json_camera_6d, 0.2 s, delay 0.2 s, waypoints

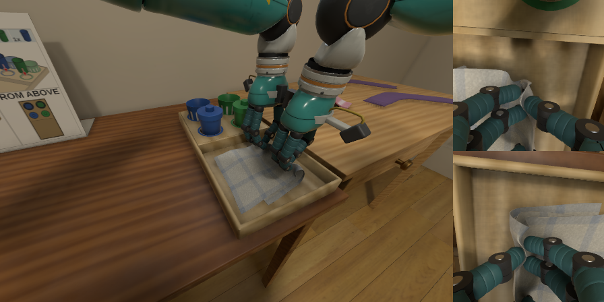R 124 20 322, -5 74 67, -83 34 -44, 0, tips 0 -12 145, 12 4 145, -12 2 147. L 91 -26 382, 4 83 55, 90 -27 34, 0, tips 0 4 144, 12 -16 145, -12 -9 147. Base. Head 0 38. Camera 261, 0 -79 -62
{"right": {"position": [0.124, 0.020, 0.322], "rotation": [0.551, 0.583, -0.597, -0.833, 0.338, -0.438], "gripper": 0.000, "thumb": [0.000, -0.012, 0.145], "index": [0.012, 0.004, 0.145], "middle": [-0.012, 0.002, 0.147]}, "left": {"position": [0.091, -0.026, 0.382], "rotation": [-0.435, -0.484, 0.760, 0.900, -0.269, 0.344], "gripper": 0.000, "thumb": [0.000, 0.004, 0.144], "index": [0.012, -0.016, 0.145], "middle": [-0.012, -0.009, 0.147]}, "base": [0.000, 0.000, 0.000], "head": [-0.001, 0.665]}

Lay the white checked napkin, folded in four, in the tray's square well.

{"right": {"position": [0.133, 0.027, 0.334], "rotation": [0.549, 0.584, -0.598, -0.834, 0.331, -0.442], "gripper": 0.000, "thumb": [0.000, -0.002, 0.140], "index": [0.012, -0.004, 0.142], "middle": [-0.012, -0.009, 0.141]}, "left": {"position": [0.101, -0.019, 0.393], "rotation": [-0.435, -0.487, 0.757, 0.899, -0.272, 0.342], "gripper": 0.000, "thumb": [0.000, -0.004, 0.140], "index": [0.012, -0.011, 0.144], "middle": [-0.012, 0.002, 0.142]}, "base": [0.000, 0.000, -0.001], "head": [-0.001, 0.665]}
